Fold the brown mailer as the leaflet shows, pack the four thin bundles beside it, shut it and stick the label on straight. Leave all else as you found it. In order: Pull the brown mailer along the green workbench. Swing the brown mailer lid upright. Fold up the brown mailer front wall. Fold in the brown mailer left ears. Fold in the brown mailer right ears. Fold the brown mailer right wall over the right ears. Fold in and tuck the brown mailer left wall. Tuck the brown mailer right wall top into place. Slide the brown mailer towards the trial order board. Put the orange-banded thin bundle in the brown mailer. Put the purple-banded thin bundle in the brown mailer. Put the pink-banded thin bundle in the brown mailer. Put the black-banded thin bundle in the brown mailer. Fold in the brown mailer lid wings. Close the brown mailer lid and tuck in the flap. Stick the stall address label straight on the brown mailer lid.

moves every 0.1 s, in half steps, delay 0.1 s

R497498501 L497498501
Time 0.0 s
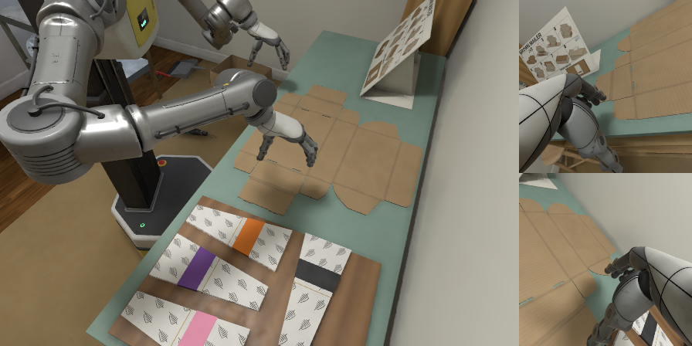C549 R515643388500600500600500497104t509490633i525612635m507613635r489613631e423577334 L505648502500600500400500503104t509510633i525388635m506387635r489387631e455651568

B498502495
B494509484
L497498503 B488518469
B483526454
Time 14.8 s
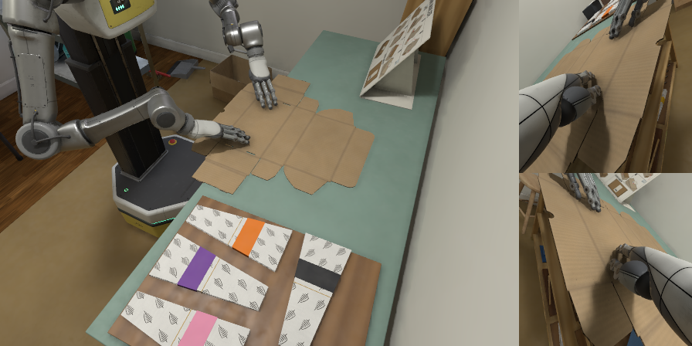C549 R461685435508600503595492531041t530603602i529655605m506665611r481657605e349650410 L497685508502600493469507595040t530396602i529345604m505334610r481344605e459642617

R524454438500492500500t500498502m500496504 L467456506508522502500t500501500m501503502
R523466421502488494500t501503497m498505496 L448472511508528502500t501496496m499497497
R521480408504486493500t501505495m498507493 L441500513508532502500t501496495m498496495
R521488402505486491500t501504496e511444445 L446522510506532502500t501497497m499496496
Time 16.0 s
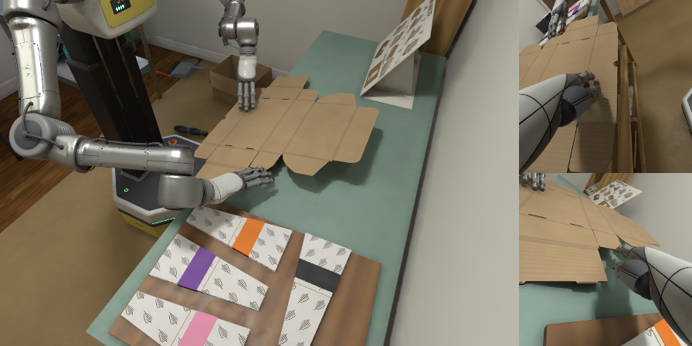C549 R484683380522596516579473556039t530605601i529655605m505665610r481657605e372626386 L484685510500600507500493600040t530395601i529345604m506333609r481343604e469633618

R561520479502486494500
R569514534498488499500 Lm498502503
R570508564496488501500 Lm498503502
R568504572497490501500 Lm498504503
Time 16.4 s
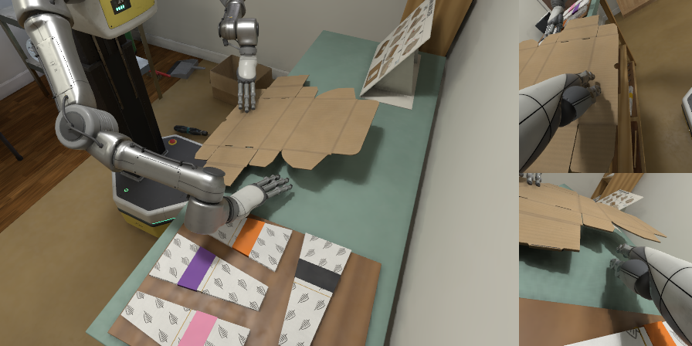C549 R499687379524595521571468563039t530605601i529655605m505665610r481657605e397623391 L484685510500600507500493600040t530395601i529345604m505334610r481344606e469633618

R562502574497492501500 Lm498502502
R559500578498492499500 L499502502504498501500m499501501r499500500
R556498581498492499500
R553496578500492500500
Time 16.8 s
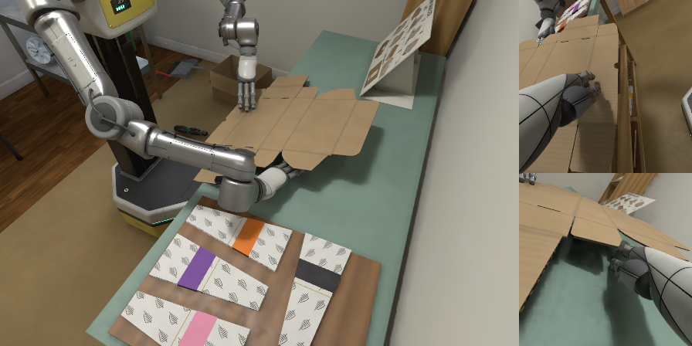C549 R513688396522595522566469568039t530605601i529655605m505665610r481657605e411623399 L484685510500600508499492600039t530395601i529345604m505334610r481343605e469633617

R534496551
R510498520 Lm499502502
hold
hold
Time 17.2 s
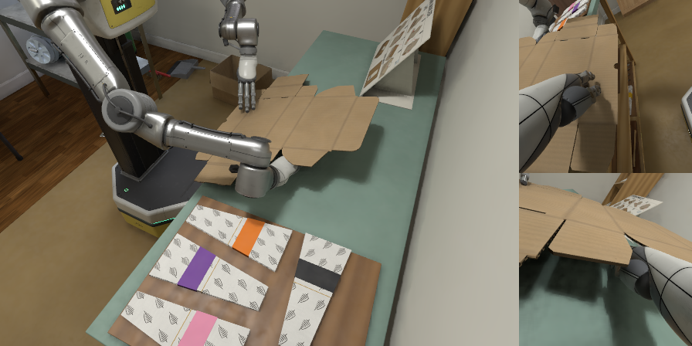C549 R519688404521595523565469570039t530605601i529655605m505665610r481657605e418622405 L484685511500600508499492600039t530395601i529345604m504335610r481343605e469633617

Lm499502502r499501501
hold
L494492500500494500500m500502503
L480472496496482499500r499502501
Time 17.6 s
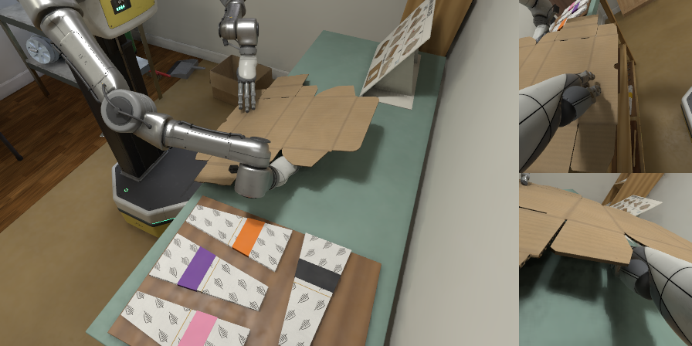C549 R519688404521595523565469570039t530605601i529655605m505665610r481657605e418622405 L484685511500600508499492600039t530395601i529345604m504336611r481343605e469633617

L475458488496472499500m500499500r500501501
L478458478496468499500m501498498r501500500
L487464469498468499500m501498497r501499499
L499468458502468501500
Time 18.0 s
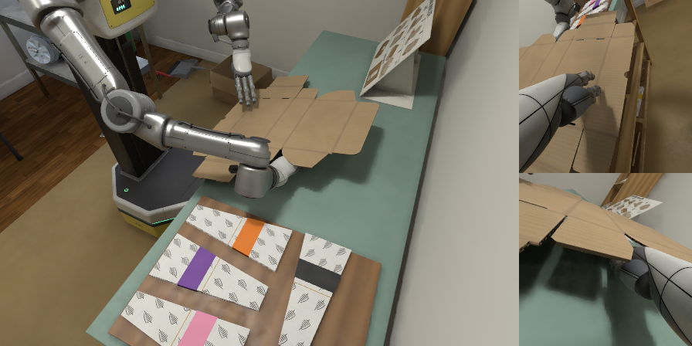C549 R519688404521595523565469570039t530605601i529655605m505665610r481657605e418622405 L480677507499600504478495597039t530395601i529345604m505335611r481344606e463639616

L507474450502470501500
L509482444502472501500
L505490443502474501500
L502498442503474499500
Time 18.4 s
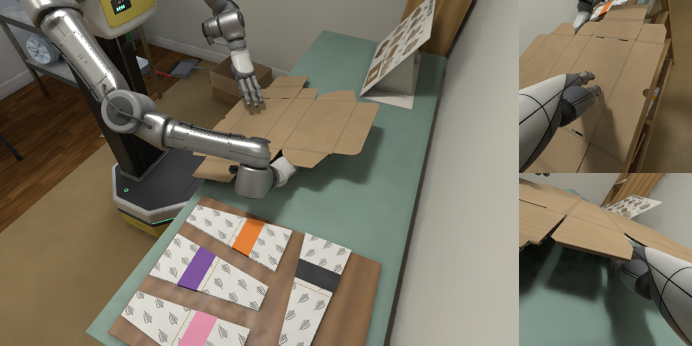C549 R519688404521595523565469570039t530605601i529655605m505665610r481657605e418622405 L481673496496600505456494590039t530395601i529345604m505334610r481344605e463647601

L500506441501476498500
L498512441501478498500
L498516453500484500500
L498524479
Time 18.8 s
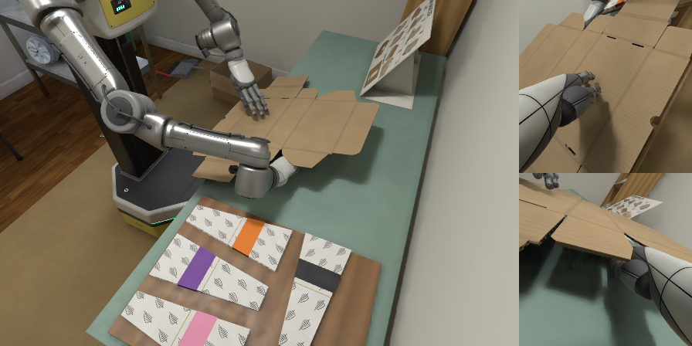C549 R519688404521595523565469570039t530605601i529655605m505665610r481657605e418622405 L481674483495600506441493580039t530395601i529345604m505334610r481344605e461653584

L497528497
L497530503499500497500m500501501
L499532502m500501502
L499536502m500502503
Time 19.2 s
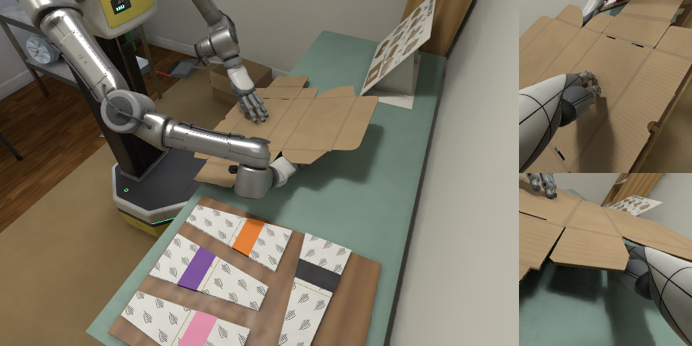C549 R519688404521595523565469570039t530605601i529655605m505665610r481657605e418622405 L481680481497600504439495579041t530395601i529345604m504331606r481344605e458655582

L499540502r500501501
L499542502r500501502
L499540502r500501502
L499532504m501507509
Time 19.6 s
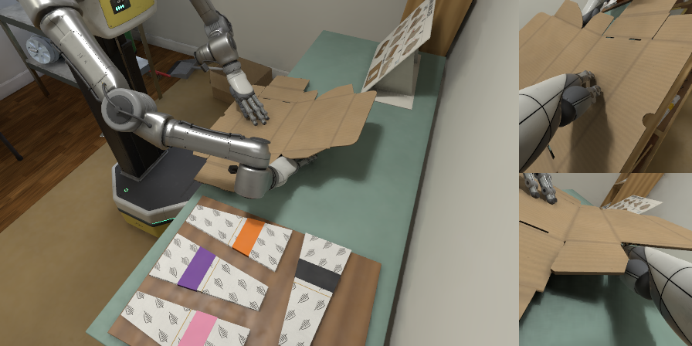C549 R519688404521595523565469570039t530605601i529655605m505665610r481657605e419622405 L482685481500600500439500579044t531395601i528343602m503327600r480340600e455656585

Lm502509512r500504506
Li501503504r501505507
Lt500502502i501504504m502511514
Li501504504m503512515r501506507
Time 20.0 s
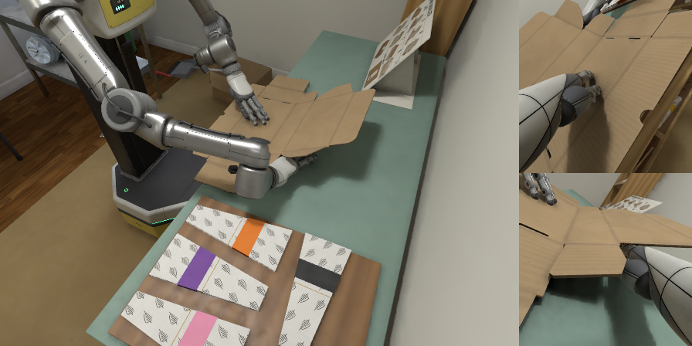C549 R519688404521595523565469570039t530605601i529655605m505665610r481657605e419622405 L482686481502600499439502579043t531394600i529342602m504327600r480339600e453656586

Li501504505m503513516
Lm503513516r500506507
Li501504505m503514517r500507508
Lm503515518r501508509
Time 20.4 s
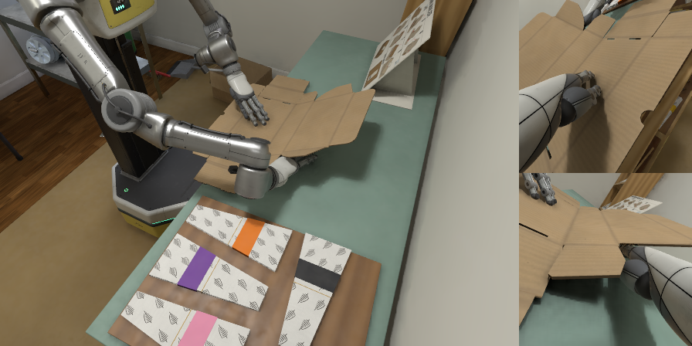C549 R519688404521595523565469570039t530605601i529655605m505665610r481657605e419622405 L482685481502600499439502579043t531395600i529344603m504328602r481341602e453657586

Lm503516519r501508509
Li500505505m503518520r501509509
Lm503518519
R501496504 Lm503518518
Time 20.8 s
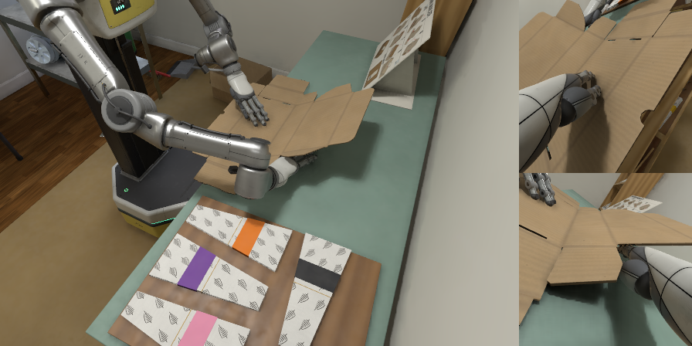C549 R519688404521595523565469570039t530605601i529655605m505665610r481657605e419622405 L482685480502600499439502579041t531395600i529345605m504330606r481343605e453656586

R509502518501502498500i500500499 Lm503518518r500507508
R518508535501506496500 Lm503518518r501508508
R523510545501508496500 Lm504520519r501507507
R520512548501508496500e499516516 Li500503503r501506505
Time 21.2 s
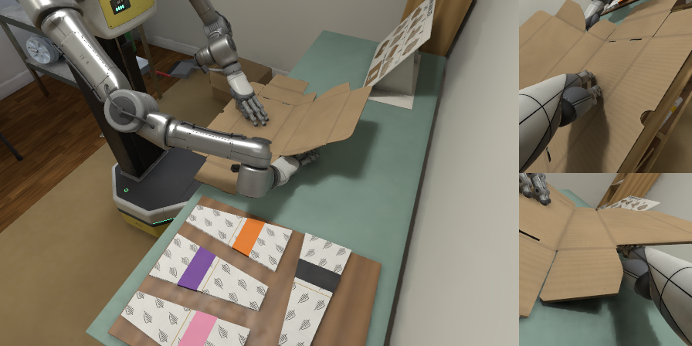C549 R522689408523594525566466567039t530605601i529654604m505665610r481657605e419623407 L482685480502600499439502579040t531395600i529347606m504332607r481345607e454656586

R515504545502504494500e495516509 Li500502502m504521519r501505505
R504492539499498496500 Lt500501502i500501502
R494478532497492497500t500499501 Lm504522519r500504505
R486468525497486497500
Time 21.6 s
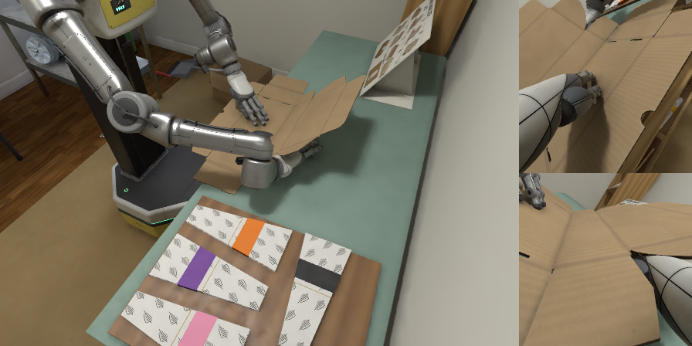C549 R525689417525593528565463566039t531605601i529655604m505665610r481657605e419626409 L482685480502600498439502579039t531395601i529347606m504333608r481346607e454657586

R479462521496484499500 Lt499503503i500501501m504522519
R472460516495484503500 Lt499502503m504522520r500503504
R465462512492482504500 Lr500503503
R460466513492480506500 Li500500499m504523520
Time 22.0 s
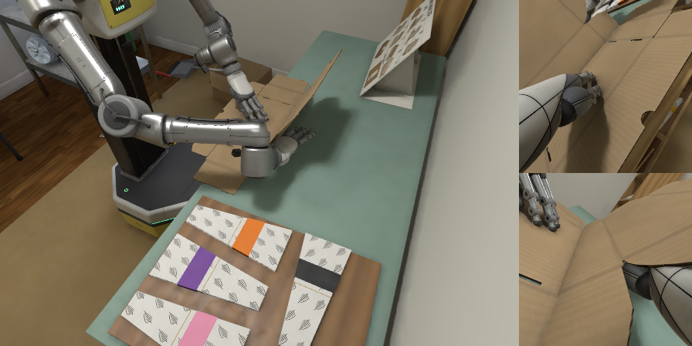C549 R519681421522593528556464575040t530604602i529655604m505665610r481657605e415626406 L482685480502600498439502579039t531395601i529347607m505333608r481345607e454657586

R458470512491480508500 Lm503524521r500503502
R458474514489482507500 Li500499499
R455476515485486508500 Li500501501r500502502
R455480517480490510500 Li499501501m503525522r500503503
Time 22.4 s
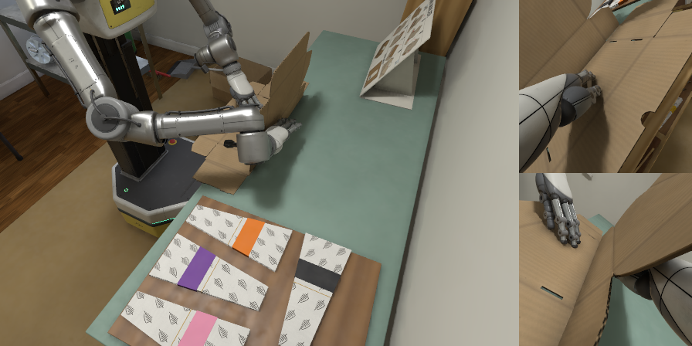C549 R510675424513596523546473585040t530604602i529655604m505665610r481657605e410625400 L482685480502600498439502579040t531395601i529346605m505333608r481345607e454657586

R454486519477494514500t500501499 Li499500500
R455490517475496513500 Li499500501r500502503
R460494508480496510500 Lm503526522
R466498500487498507500 Lt499503503i500499500r500501502
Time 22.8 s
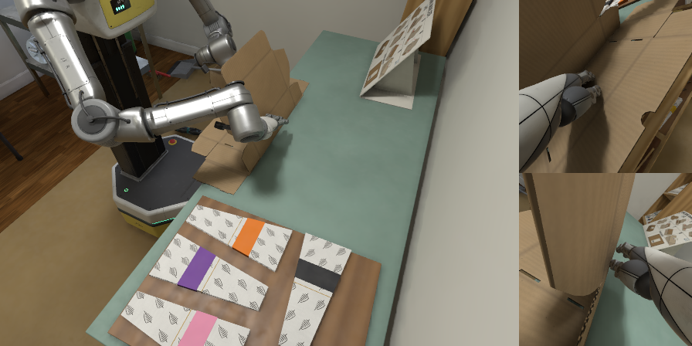C549 R500673426504600507544492590040t530604602i529655604m505665610r481657605e404623395 L482685480502600498439502579040t531395601i529346605m505333608r481345607e454657586

R471504493492498504500t500501499 Li500499499m503527523r500501501
R471508491492498504500e483494486 Li500499498
R473510492 Lt499502502
R475512494 Li500500499m503528524r499500500
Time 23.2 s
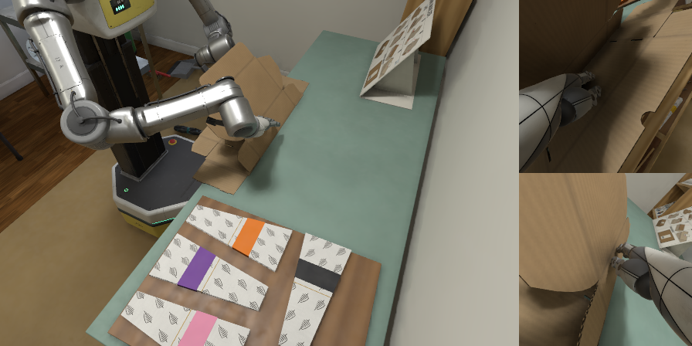C549 R494673425500600500544500590037t531607598i529655604m505665610r481657605e400622392 L482685480502600499439502579041t530396601i529345605m505333608r481345607e454657586

R474518496t500499502
R474520496t499495506i500499502 Lt499502503i500500501
R480518498i501499502 Lt500500501r500500499
Rt498492510i501499502 Lt500501502
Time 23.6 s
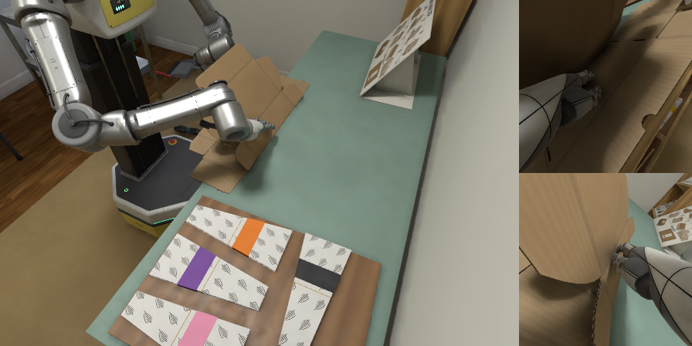C549 R490675424500600501545499589034t532611593i528657602m505665610r481657605e395623390 L482685481502600498439503579041t530396602i529344604m507334610r481345607e453657586

Rt497490512i501498503 Li501500500m499527522r500499499
R496510501t497490513i501497504 Lt499502503i500499498r500499499
R513500504496494499500t497491512i502497504 Lt499503503i500499498
R534490506499494497500t497490513 Lt499504504i500501500m498527522
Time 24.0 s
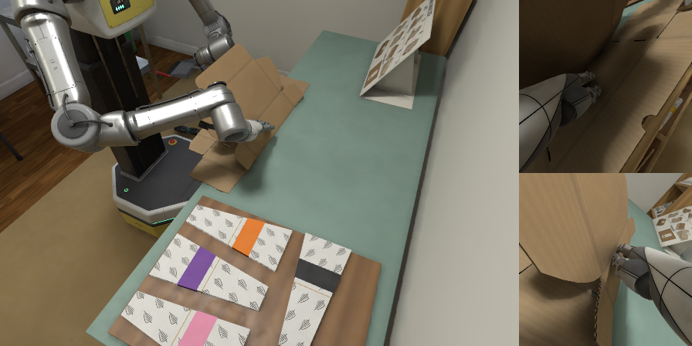C549 R490675424500600502545498589035t532610594i528657603m505665610r481657605e395624390 L482685481502600498439503579040t530396602i529344604m507334610r481344605e453657586

R550490507506496495500t497489513 Lt499503503i500501501
R557492505513500492500t498491509i500499500
R556500501518502489500t498494506i499500499 Lt500501501m498526521
R553506492523504486500
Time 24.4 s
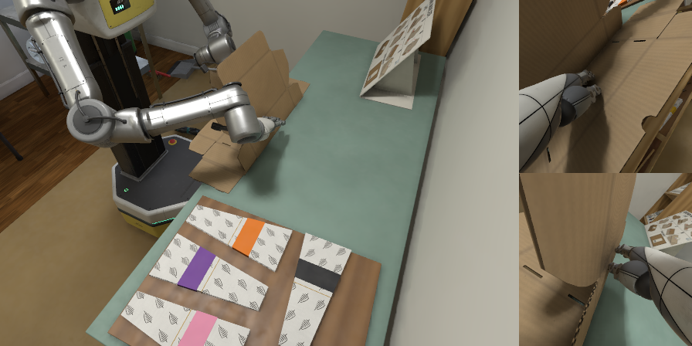C549 R500673425504599510544489589045t529598608i530654606m505665610r481657605e403623394 L482685480502600498439503579040t530396602i529345604m506335610r481344605e453657586

R553514485521510486500 Lt500502502
R551520485518514489500t501504496 Lt500501501m498526521
R551526485516518490500t501503497 Lm498526521
R551530485511522491500t502507493 Lm497526521
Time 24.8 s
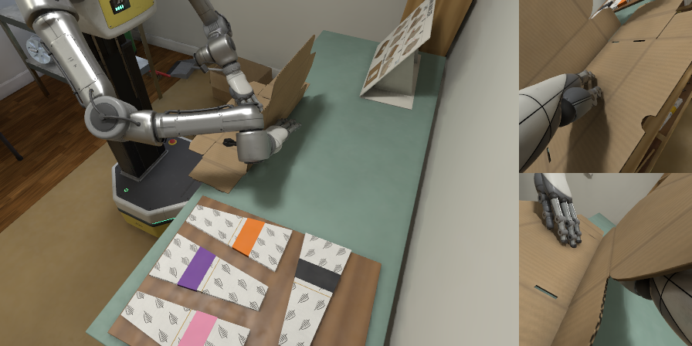C549 R512677423514596525549471582046t529598608i529654605m505665610r481657605e410624400 L482685480503600498440503580041t530397602i529345604m506335610r481344605e453657586

R547534485509522492500t502506494
R543538484506522494500
R540542485504520495500
R538542485502518494500
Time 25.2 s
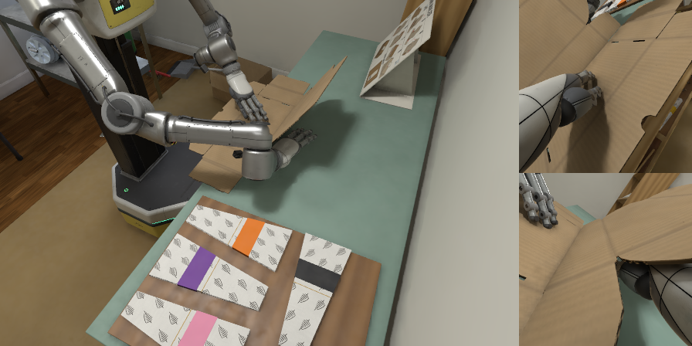C549 R522684420523593529560463571040t530604602i529654605m505665610r481657605e417625407 L482685480503600498440503580041t530396602i529345604m505335610r481344605e454657586

R524530491499512496500 Lt500500501m497526521
R508510496498506499500
Lt500499500
R498500499 Lt500501501
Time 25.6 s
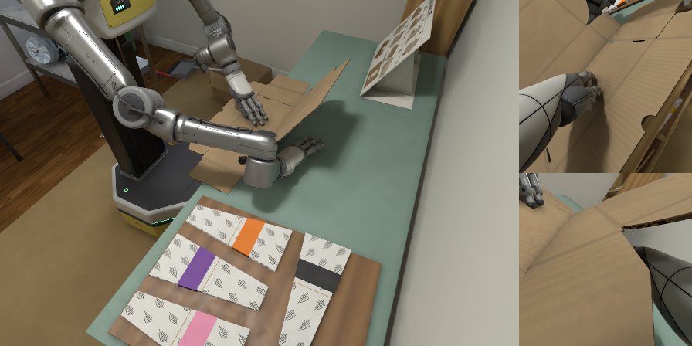C549 R527689418526592528564461566039t530604601i529654605m505665610r481657605e423624412 L482685480503600498440503580040t530396602i529345604m505335610r481344605e454657586

R497500497 Lt500501500
R475488473497498501500 Lt500501501
R449476444495496503500 Lt500499499
R432472428495496503500e442498440 Lm497526521
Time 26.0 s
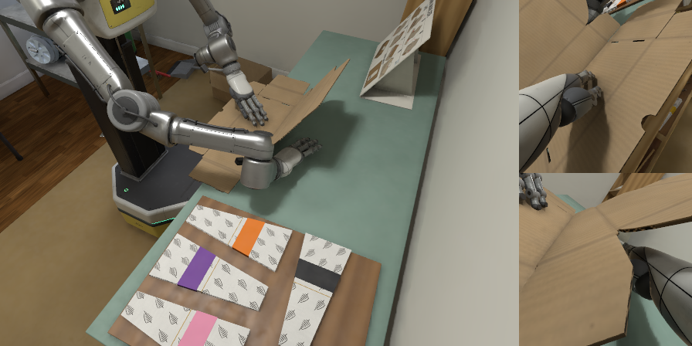C549 R523688414526593527564463568039t530604601i529654605m505665610r481657605e420625409 L482685480503600498440503580040t530396602i529345604m505334610r481344605e454657586

R431470426496496505500
R433470426496496505500
R437472428496496505500 Lm498525521
R438478424493496508500
